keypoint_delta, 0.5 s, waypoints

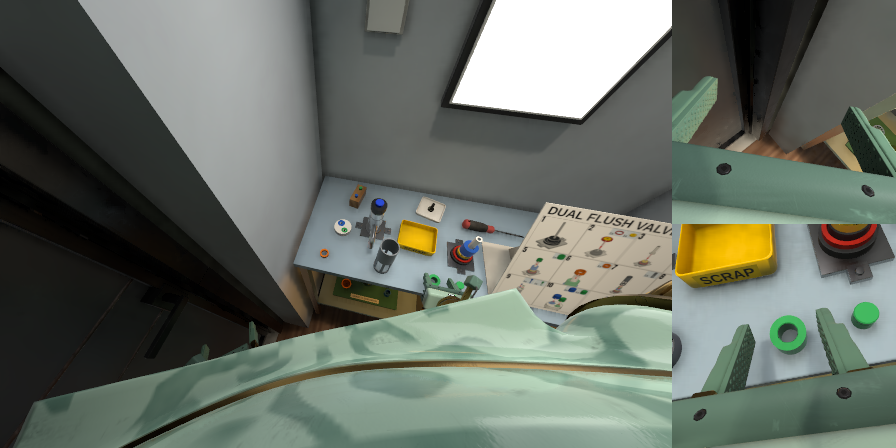R 290 622 208, 19 64 75, 97 1 -25, 55. L -275 647 62, -36 61 70, 89 0 45, 110. Base. Camera 671, 0 84 54, 100 0 0

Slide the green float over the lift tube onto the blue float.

R503526510497503497498503499 L500501499501498501500498504 B500500501
